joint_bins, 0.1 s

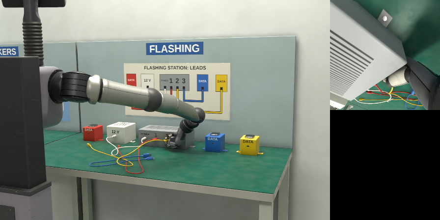R joints 74 47 81 32 145 84 -101, 558 -300 43, 20 97 -16, -18 -13 -98, 2, tips 9 35 103, 21 48 106, 6 50 106, -8 32 49. Torso joints 757. Base. Camera -1087 -950 452, 92 37 -15, 37 -93 -2

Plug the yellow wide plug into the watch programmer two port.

128 128 128 128 128 128 128 0 128 128 128 128 128 128 128 128 128 128 128 128 128 128 128 128
